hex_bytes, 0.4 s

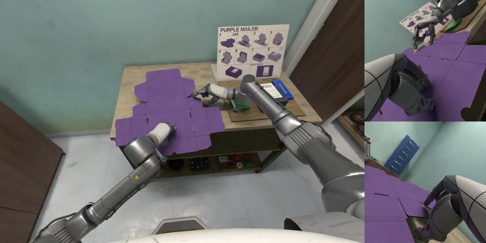R 93 608 610, -64 74 19, -71 -67 21, 34, tips 13 16 135, 16 86 136, 6 47 80, -11 43 72. L -57 643 397, 15 94 31, -43 35 -84, 26, tips 15 -30 134, 25 -72 135, 6 -72 136, -11 -73 131. Base. Head -5 52. Camera 1476, 0 79 61, 100 0 0

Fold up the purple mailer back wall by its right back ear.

88E8C48B97978517A5A9F800800800800800800800800800800800800800800800800800800B9C800800800800800800800800800800800800800800800800800
